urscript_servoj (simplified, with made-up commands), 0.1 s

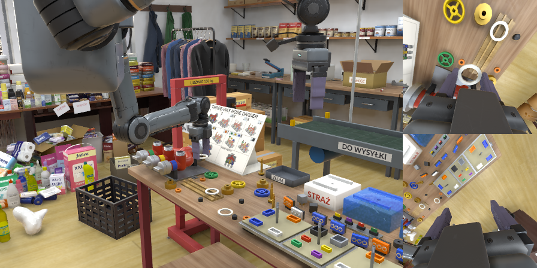R joints 115 15 -113 86 -75 26 160, 529 -78 453, 0 0 -100, 0 -100 0, 94. L joints 4 4 43 93 4 -99 -93, 349 539 132, 1 -1 -100, -73 -69 0, 53. Torso joints 657. Base. Camera 160 -923 606, 13 96 -25, 99 -13 -2
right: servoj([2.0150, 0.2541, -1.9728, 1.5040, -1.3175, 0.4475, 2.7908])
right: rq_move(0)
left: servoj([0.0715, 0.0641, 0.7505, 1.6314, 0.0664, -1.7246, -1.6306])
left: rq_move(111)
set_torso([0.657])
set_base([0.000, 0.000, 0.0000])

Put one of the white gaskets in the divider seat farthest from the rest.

right: servoj([2.0152, 0.2532, -1.9730, 1.5033, -1.3179, 0.4477, 2.7908])
left: servoj([0.0833, 0.1121, 0.8660, 1.6126, 0.0943, -1.7496, -1.6275])
left: rq_move(138)
set_base([0.000, 0.000, 0.0001])
